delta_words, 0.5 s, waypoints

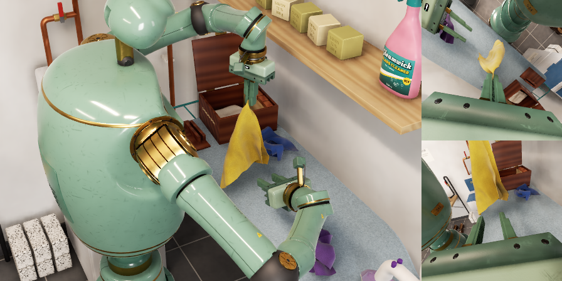R 139 992 1217, -43 32 84, 89 1 45, 33. L 96 825 1346, 0 100 -1, -78 0 63, 2. Base. Camera 2016, -1 58 82, 100 1 0

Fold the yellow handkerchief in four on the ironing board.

R left 6 up 2 away 2 tipaway 0 L left 2 cw 12 close 2
